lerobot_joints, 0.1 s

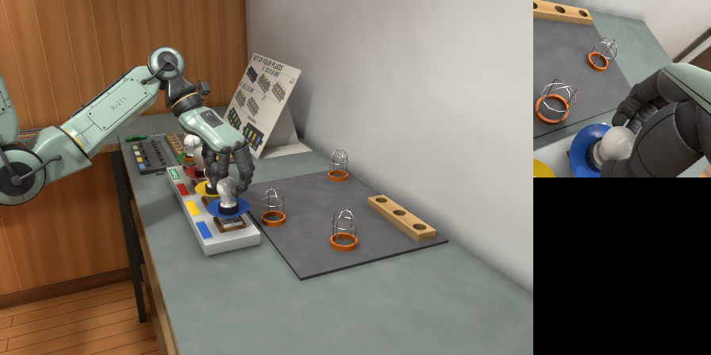R joints -31 -1 120 -37 -104 62, 479 112 127, 0 0 -100, 72 -69 0, 41, tips 19 26 148, 31 86 150, 8 87 150, -14 51 67. Torso joints 722. Base. Camera 419 -762 512, 15 91 -39, 98 -17 -3
{"j1.pos": -31.4, "j2.pos": -1.3, "j3.pos": 119.6, "j4.pos": -36.6, "j5.pos": -104.1, "j6.pos": 61.6, "grip.pos": 35, "thumb_x.pos": 19.2, "thumb_y.pos": 26.5, "thumb_z.pos": 148.5, "index_x.pos": 30.6, "index_y.pos": 86.0, "index_z.pos": 149.5, "middle_x.pos": 8.2, "middle_y.pos": 86.6, "middle_z.pos": 149.6, "ring_x.pos": -13.7, "ring_y.pos": 51.2, "ring_z.pos": 67.1, "t1.pos": 722.4, "forward.pos": 0.0, "left.pos": 0.0, "turn_left.pos": 0.0}

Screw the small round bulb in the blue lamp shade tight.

{"j1.pos": -27.1, "j2.pos": -6.0, "j3.pos": 124.6, "j4.pos": -28.1, "j5.pos": -93.1, "j6.pos": 43.9, "grip.pos": 37, "thumb_x.pos": 19.7, "thumb_y.pos": 24.9, "thumb_z.pos": 148.5, "index_x.pos": 30.6, "index_y.pos": 87.9, "index_z.pos": 149.5, "middle_x.pos": 8.2, "middle_y.pos": 88.0, "middle_z.pos": 149.6, "ring_x.pos": -13.7, "ring_y.pos": 51.2, "ring_z.pos": 67.0, "t1.pos": 722.4, "forward.pos": 0.1, "left.pos": -0.1, "turn_left.pos": 0.0}
